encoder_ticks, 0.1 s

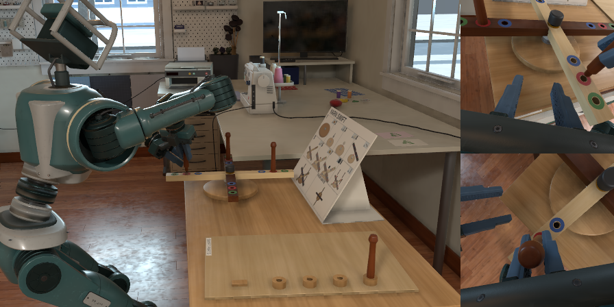R joints 106 15 -105 111 -104 67 73, 429 40 134, 38 18 -91, 46 -89 2, 15. L joints 19 47 -28 119 -110 50 -19, 467 123 86, 47 -71 -52, -83 -56 1, 40. Torso joints 264. Base. Camera -391 -1362 625, 56 78 -29, 81 -59 -1
3255,2214,854,3308,869,2806,2881,15,2268,2585,1734,3400,799,2615,1836,40,264,0,0,2048

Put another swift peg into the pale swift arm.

3251,2214,850,3310,862,2805,2886,0,2268,2585,1734,3400,800,2615,1836,40,264,0,0,2048
